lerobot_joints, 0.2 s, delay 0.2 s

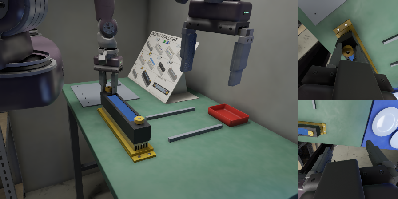R joints 23 8 20 106 0 46 -41, 382 -322 291, 0 1 -100, 30 -95 -1, 94. L joints -11 18 46 109 -1 7 62, 330 136 101, 0 0 -100, 75 -66 0, 33. Torso joints 833. Base. Camera 85 -641 405, 44 81 -39, 89 -46 5
{"right_j1.pos": 22.7, "right_j2.pos": 8.4, "right_j3.pos": 20.3, "right_j4.pos": 105.8, "right_j5.pos": 0.4, "right_j6.pos": 45.7, "right_j7.pos": -40.7, "right_grip.pos": 100, "left_j1.pos": -11.2, "left_j2.pos": 17.9, "left_j3.pos": 46.3, "left_j4.pos": 109.0, "left_j5.pos": -1.5, "left_j6.pos": 6.7, "left_j7.pos": 61.7, "left_grip.pos": 35, "t1.pos": 833.1, "forward.pos": 0.0, "left.pos": 0.0, "turn_left.pos": 0.0}

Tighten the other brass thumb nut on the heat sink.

{"right_j1.pos": 22.7, "right_j2.pos": 8.4, "right_j3.pos": 20.3, "right_j4.pos": 105.8, "right_j5.pos": 0.4, "right_j6.pos": 45.7, "right_j7.pos": -40.7, "right_grip.pos": 100, "left_j1.pos": -11.1, "left_j2.pos": 17.5, "left_j3.pos": 46.9, "left_j4.pos": 108.6, "left_j5.pos": -0.5, "left_j6.pos": 7.0, "left_j7.pos": 112.7, "left_grip.pos": 35, "t1.pos": 833.1, "forward.pos": -0.1, "left.pos": -0.1, "turn_left.pos": 0.0}
